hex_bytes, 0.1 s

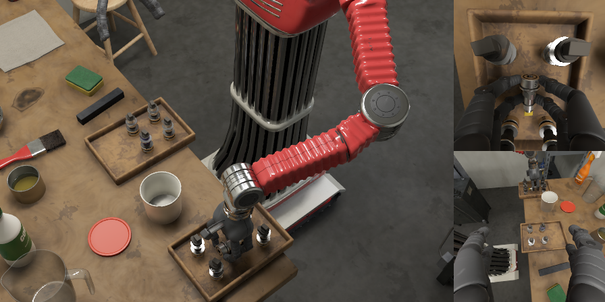R -223 898 1035, 40 68 -62, -84 0 -55, 126, tips 18 -74 147, 18 74 147, -18 74 147, -18 -74 147. L 14 1174 577, -12 99 -8, -60 -1 80, 24, tips 18 21 146, 18 -20 146, -18 -14 146, -18 14 145. Camera 1200, 1 81 59, 100 -1 0

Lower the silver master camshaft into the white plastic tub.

800800800800800800000800800800800800800800800800800800800800800800800800800ECE7FE8328148007B58258007B8828800856828
